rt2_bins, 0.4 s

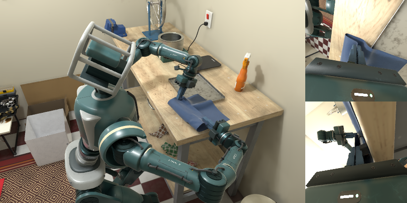R 465 -101 915, -17 99 1, -21 -3 -98, 2. L 425 103 922, -38 -7 -92, 91 16 -39, 2. Base. Camera -39 -773 1647, 27 75 -61, 94 -34 -1

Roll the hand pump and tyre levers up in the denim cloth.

0 131 129 123 125 144 129 246 130 129 125 128 134 128 246 128 128 128
